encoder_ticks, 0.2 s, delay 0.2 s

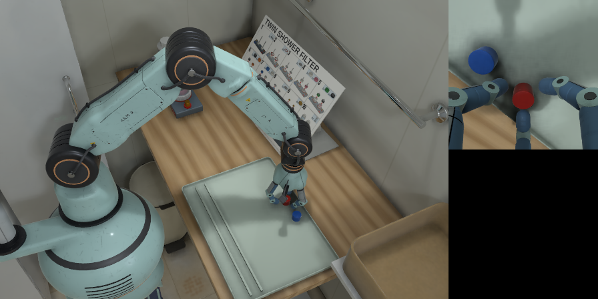R joints 102 46 96 11 40 -134, -143 -527 874, -1 0 -100, 92 39 -1, 41, tips 0 -28 146, 25 14 147, -25 15 146. Torso joints 278. Base. Camera -811 -107 1950, 63 -22 -75, -32 -95 1
3213,2569,3141,2177,2504,519,41,0,-28,146,25,14,147,-25,15,146,278,0,0,2048

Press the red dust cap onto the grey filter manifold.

3213,2570,3142,2177,2501,519,34,0,-25,147,20,12,147,-21,12,146,278,0,0,2048
